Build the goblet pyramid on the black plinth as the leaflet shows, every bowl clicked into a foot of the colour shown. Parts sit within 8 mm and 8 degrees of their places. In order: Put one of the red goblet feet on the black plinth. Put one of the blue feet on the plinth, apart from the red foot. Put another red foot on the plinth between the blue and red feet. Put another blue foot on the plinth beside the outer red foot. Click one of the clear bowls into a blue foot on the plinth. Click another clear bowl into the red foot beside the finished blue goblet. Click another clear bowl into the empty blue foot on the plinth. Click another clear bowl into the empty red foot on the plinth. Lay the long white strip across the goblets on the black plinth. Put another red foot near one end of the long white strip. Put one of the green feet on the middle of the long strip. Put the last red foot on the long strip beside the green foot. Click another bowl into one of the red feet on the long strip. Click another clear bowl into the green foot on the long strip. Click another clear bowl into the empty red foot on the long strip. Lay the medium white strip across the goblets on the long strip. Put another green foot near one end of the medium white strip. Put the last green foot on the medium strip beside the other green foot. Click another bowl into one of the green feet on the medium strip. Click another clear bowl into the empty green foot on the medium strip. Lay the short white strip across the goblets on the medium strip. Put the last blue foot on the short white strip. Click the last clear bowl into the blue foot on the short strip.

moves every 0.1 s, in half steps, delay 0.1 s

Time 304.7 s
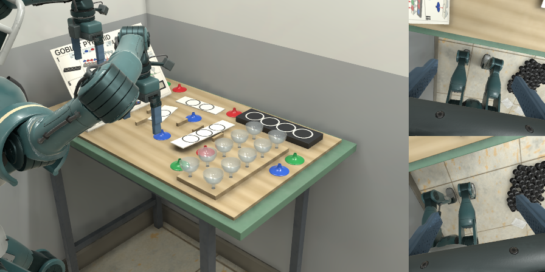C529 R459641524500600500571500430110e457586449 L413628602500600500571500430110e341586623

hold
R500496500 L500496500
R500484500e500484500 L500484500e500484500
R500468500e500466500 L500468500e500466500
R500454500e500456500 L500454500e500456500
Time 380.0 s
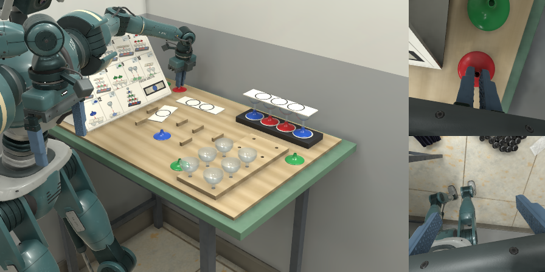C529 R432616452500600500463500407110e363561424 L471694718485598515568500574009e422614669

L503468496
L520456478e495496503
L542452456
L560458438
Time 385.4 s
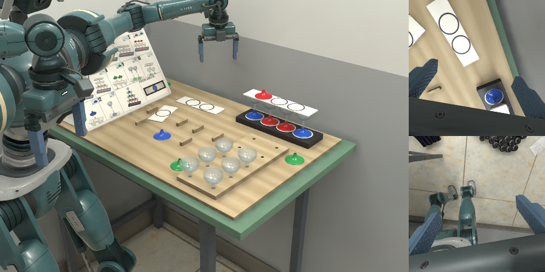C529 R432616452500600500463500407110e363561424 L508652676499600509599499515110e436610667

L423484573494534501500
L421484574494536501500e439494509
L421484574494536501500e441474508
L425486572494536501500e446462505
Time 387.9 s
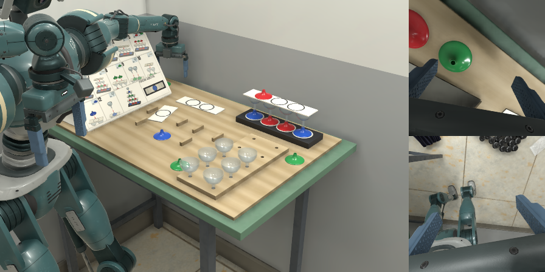C529 R432616452500600500463500407110e363561424 L463688729500600500595500468110e422618668

L502528499500500500460
L500516500500500500460
L501506502500502500460
L500502500500502500460
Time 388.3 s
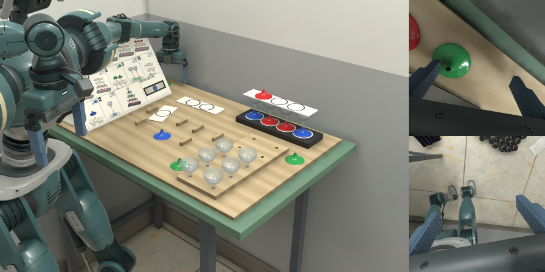C529 R432616452500600500463500407110e363561424 L464694729500600500595500469098e424621668

L500500500500500500460
L500500500500498500460
L500500500500500500460
L500500500500500500460
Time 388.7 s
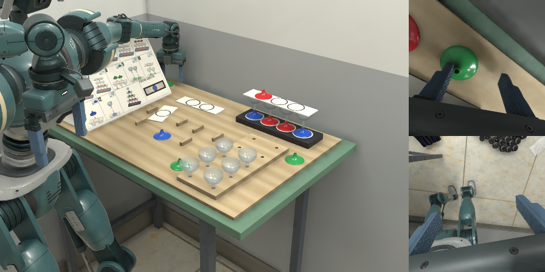C529 R432616452500600500463500407110e363561424 L464694729500600500595500468062e424621668

L500500500500500500460
L500500500500500500462
hold
hold
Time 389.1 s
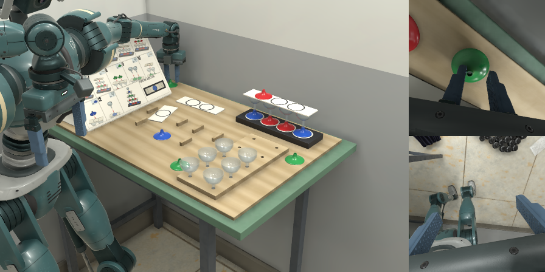C529 R432616452500600500463500407110e363561424 L464694729500600500595500468026e424621668

hold
hold
L500482500
L503466496
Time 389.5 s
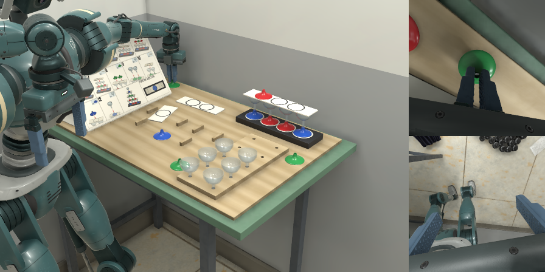C529 R432616452500600500463500407110e363561424 L464694729500600500595500468009e424621668

L525458474
L550462449e475486504
L568470431e486492503
L576480425e503494501
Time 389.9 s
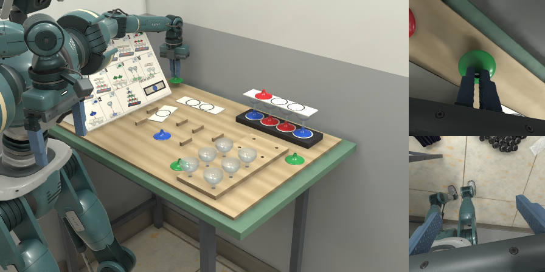C529 R432616452500600500463500407110e363561424 L469686724500600500595500468009e420617669

L581484420e515494499
L582486420
L581486420
L581484420
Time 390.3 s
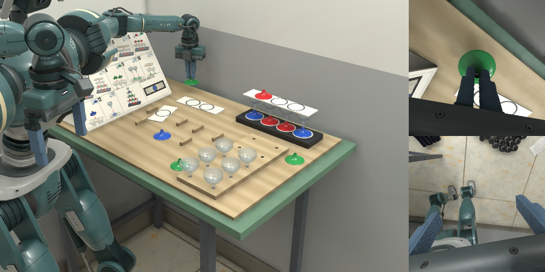C529 R432616452500600500463500407110e363561424 L486682707500600500595500468009e422616669

L578482420
L578478420500498500500e547492491
L574470421500492500500
L574462421500488500500
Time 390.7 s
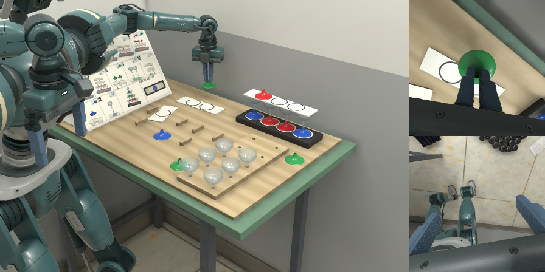C529 R432616452500600500463500407110e363561424 L503679690500600500595500469009e432613668

L571458423500484500500
L569452424499480498500
L566450423497480499500
L568450422498480501500
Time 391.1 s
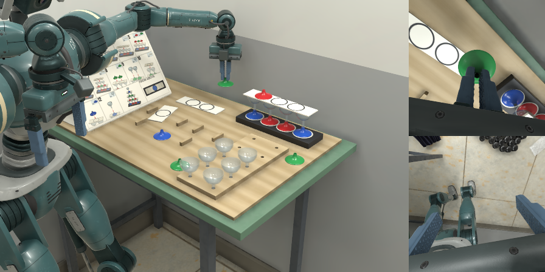C529 R432616452500600500463500407110e363561424 L518670673500600500598500480009e443609664

L568456422500480500500
L572460421500482500500
L571468419500482500500e571468450
L574476417500480500500e575470441
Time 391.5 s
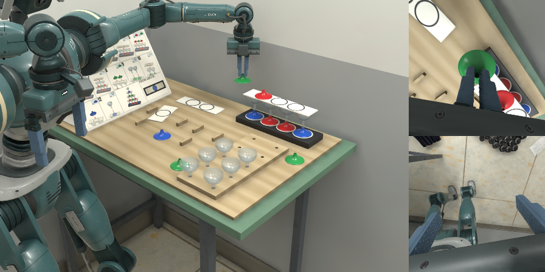C529 R432616452500600500463500407110e363561424 L533660656500600500600500495009e458604657

L576484416500480500500
L575494414500480500500
L574498417501482497500
L569502424499482498500
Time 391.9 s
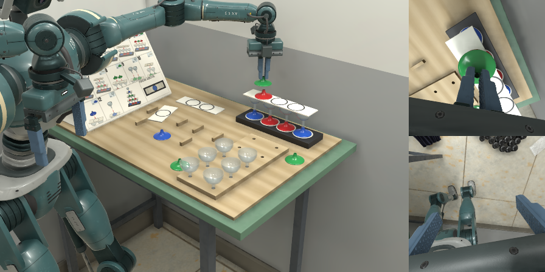C529 R432616452500600500463500407110e363561424 L549657638499600500600501510009e474599642

L544516450500486500500
L519528477
L506522495
L503508501499498498500
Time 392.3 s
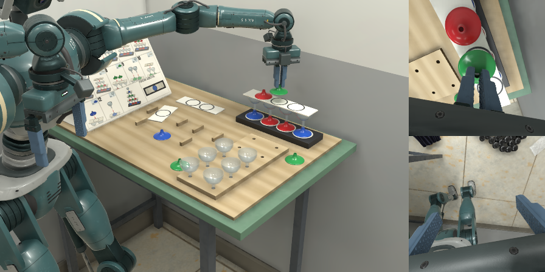C529 R432616452500600500463500407110e363561424 L559660626499600500598501519009e484601628

L500500500
hold
L500502500
L503514501
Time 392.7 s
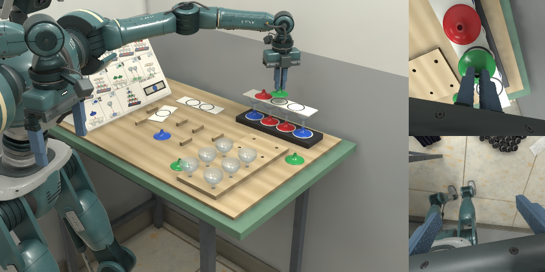C529 R432616452500600500463500407110e363561424 L559661626500600500598500520009e484601628

L502528499
L501530497
L502524499
L500516500
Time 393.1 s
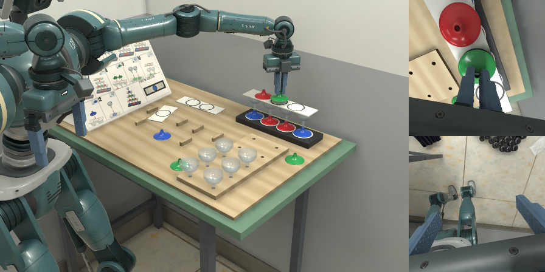C529 R432616452500600500463500407110e363561424 L560666626500600500598500520009e484603628

L500508500500500500521
L500504500
hold
hold
